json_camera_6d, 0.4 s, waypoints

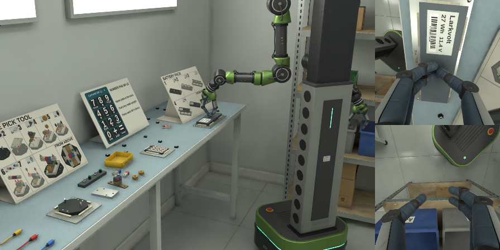R 1067 9 2620, 0 95 31, -93 -12 36, 43, tips 0 -30 145, 12 29 147, -12 29 147. L 131 -67 2486, 4 95 31, -90 -10 42, 0, tips 0 6 143, 12 -8 145, -12 -8 146. Base. Camera 1632, 0 -95 -31
{"right": {"position": [1.067, 0.009, 2.620], "rotation": [-0.377, 0.288, -0.880, -0.926, -0.118, 0.358], "gripper": 0.043, "thumb": [0.000, -0.030, 0.145], "index": [0.012, 0.029, 0.147], "middle": [-0.012, 0.029, 0.147]}, "left": {"position": [0.131, -0.067, 2.486], "rotation": [-0.427, 0.293, -0.855, -0.903, -0.097, 0.418], "gripper": 0.000, "thumb": [0.000, 0.006, 0.143], "index": [0.012, -0.008, 0.145], "middle": [-0.012, -0.008, 0.146]}, "base": [0.000, 0.000, 0.000]}

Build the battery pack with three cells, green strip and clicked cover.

{"right": {"position": [1.065, 0.008, 2.620], "rotation": [-0.377, 0.288, -0.881, -0.926, -0.115, 0.359], "gripper": 0.043, "thumb": [0.000, -0.030, 0.145], "index": [0.012, 0.029, 0.146], "middle": [-0.012, 0.029, 0.146]}, "left": {"position": [0.132, -0.064, 2.488], "rotation": [-0.429, 0.295, -0.854, -0.902, -0.091, 0.422], "gripper": 0.000, "thumb": [0.000, -0.001, 0.140], "index": [0.012, -0.001, 0.143], "middle": [-0.012, -0.001, 0.144]}, "base": [0.000, 0.000, 0.000]}
